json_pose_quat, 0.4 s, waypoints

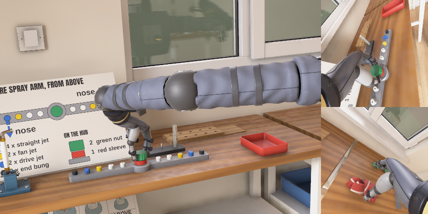R 558 -155 1052, 0 0 -100, 100 0 0, 96, tips 15 -12 123, 21 106 124, 4 106 125, -13 107 122, -28 104 102. L 479 620 848, 0 0 -100, -69 72 0, 37, tips 16 -20 124, 24 -73 125, 6 -72 125, -10 -43 56, -22 -42 51. Base. Camera -806 761 1314, 96 -16 -24, -18 -98 -6
{"right": {"position": [0.558, -0.155, 1.052], "rotation": [0.000, -0.707, -0.707, 0.000], "gripper": 0.096, "thumb": [0.015, -0.012, 0.123], "index": [0.021, 0.106, 0.124], "middle": [0.004, 0.106, 0.125], "ring": [-0.013, 0.107, 0.122], "little": [-0.028, 0.104, 0.102]}, "left": {"position": [0.479, 0.620, 0.848], "rotation": [0.000, 0.372, -0.928, 0.000], "gripper": 0.037, "thumb": [0.016, -0.020, 0.124], "index": [0.024, -0.073, 0.125], "middle": [0.006, -0.072, 0.125], "ring": [-0.010, -0.043, 0.056], "little": [-0.022, -0.042, 0.051]}, "base": [0.000, 0.000, 0.000]}

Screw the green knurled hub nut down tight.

{"right": {"position": [0.559, -0.155, 1.052]}, "left": {"position": [0.478, 0.620, 0.849], "rotation": [0.002, 0.602, -0.799, -0.003], "gripper": 0.044, "thumb": [0.016, -0.017, 0.124], "index": [0.024, -0.076, 0.125], "middle": [0.006, -0.075, 0.125], "ring": [-0.010, -0.042, 0.057], "little": [-0.021, -0.042, 0.051]}}
